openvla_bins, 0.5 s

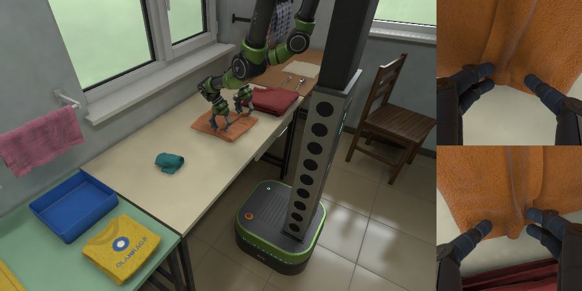R 148 -189 1497, 1 78 63, -70 -44 56, 42, tips 0 -30 145, 12 29 147, -12 29 147. L 12 -94 1389, 1 78 62, 91 25 -33, 37, tips 0 28 146, 12 -26 147, -12 -26 147. Base. Camera 979, -3 -78 -62

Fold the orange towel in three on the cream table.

131 138 138 127 106 110 83 128 128 128 128 128 128 128 128 128 128 139 135 129 143 140 74 128 128 128 128 128 128 128 128 128 128 128 128
